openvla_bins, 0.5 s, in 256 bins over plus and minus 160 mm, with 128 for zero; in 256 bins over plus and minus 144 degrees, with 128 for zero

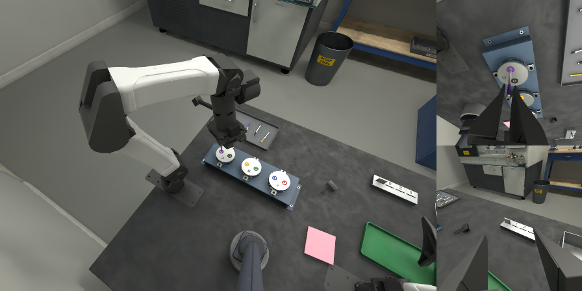R 542 179 489, -5 -65 76, 99 -15 -6, 75. L 10 -13 636, 13 72 68, 85 -43 30, 14. Camera 633, 0 -56 -83

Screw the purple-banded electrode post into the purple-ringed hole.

128 128 128 128 128 128 255 129 130 127 128 98 84 47
